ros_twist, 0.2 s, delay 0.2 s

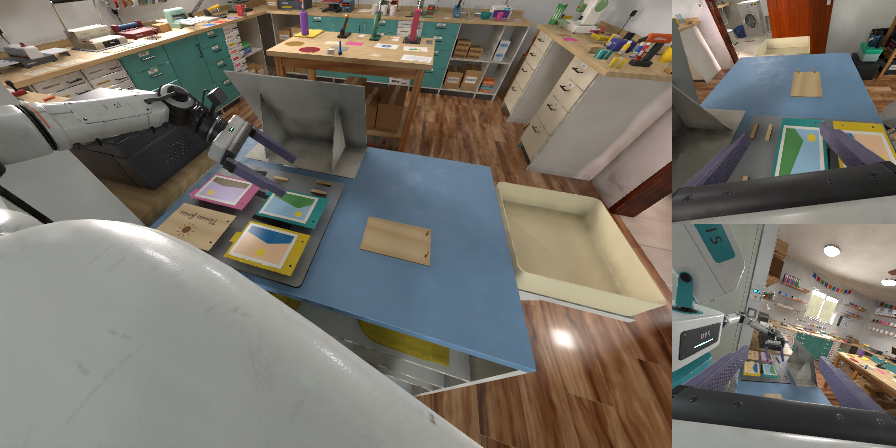R 425 -228 450, 2 100 -7, 99 -1 16, 128. L 457 412 117, 39 -68 -62, -86 -51 1, 128. Base. Head 34 50. Camera 134 43 473, 54 36 -76, 55 -83 0

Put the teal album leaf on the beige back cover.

right_twist: {linear: {x: 0.000, y: 0.000, z: 0.000}, angular: {x: 0.00, y: 0.00, z: 0.00}}
right_gripper: {position: 0.128}
left_twist: {linear: {x: -0.044, y: -0.002, z: -0.067}, angular: {x: -0.05, y: -0.03, z: -0.32}}
left_gripper: {position: 0.128}
cmd_vel: {linear: {x: 0.000, y: 0.000}, angular: {z: 0.00}}
head: {pan: 0.00, tilt: 0.00}
